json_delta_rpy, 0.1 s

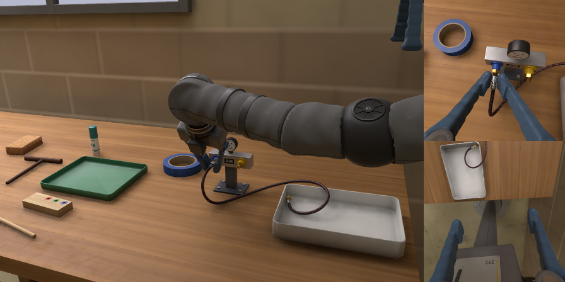R 326 -94 375, 0 0 -100, 5 -100 0, 124. L 727 -12 89, 6 -57 -82, -99 6 -12, 12. Camera 446 813 485, 30 -88 -36, -95 -31 -3

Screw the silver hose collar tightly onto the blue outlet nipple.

{"left": {"position": {"x": -0.6, "y": 0.0, "z": -0.2}, "rotation": {"roll": -0.5, "pitch": -3.8, "yaw": 0.0}, "grip": 0.00}}
